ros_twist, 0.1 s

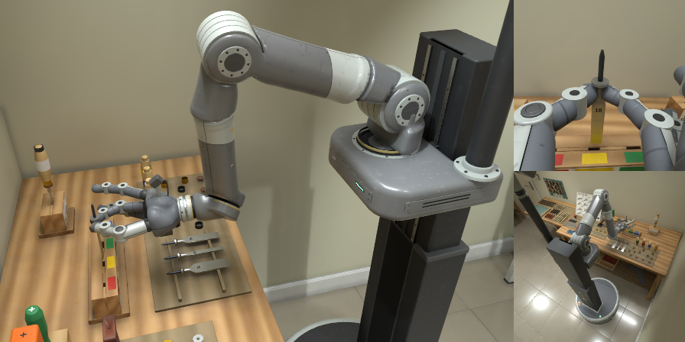R 695 -93 1043, 99 -10 -6, -10 -100 1, 2, tips 0 -13 174, 30 95 176, 0 12 178, -30 96 176. Base. Camera 631 819 1721, -26 -80 -54, -95 31 1

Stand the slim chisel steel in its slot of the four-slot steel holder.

twist: {linear: {x: -0.008, y: 0.005, z: -0.041}, angular: {x: 0.00, y: 0.00, z: 0.04}}
gripper: {position: 0.000}
thumb: {thumb_x: 0.000, thumb_y: 0.000, thumb_z: 0.000}
index: {index_x: 0.000, index_y: 0.000, index_z: 0.000}
middle: {middle_x: 0.000, middle_y: 0.000, middle_z: 0.000}
ring: {ring_x: 0.000, ring_y: 0.000, ring_z: 0.000}
cmd_vel: {linear: {x: 0.000, y: 0.000}, angular: {z: 0.00}}
